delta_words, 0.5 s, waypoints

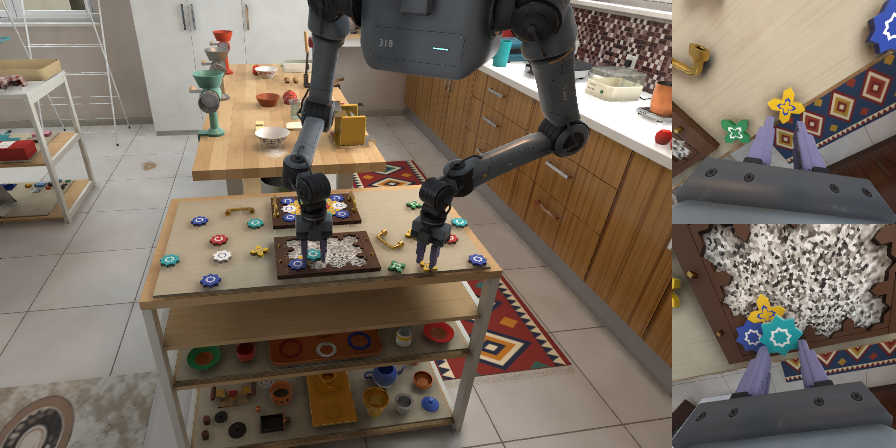R -48 719 1024, -1 100 0, 99 1 12, 39. L 266 732 1031, 0 100 0, 81 0 -59, 28. Base. Camera 785, 1 51 86, 100 -2 0

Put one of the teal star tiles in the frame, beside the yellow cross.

R right 15 down 8 near 1 ccw 2 close 5 L right 0 B500500500
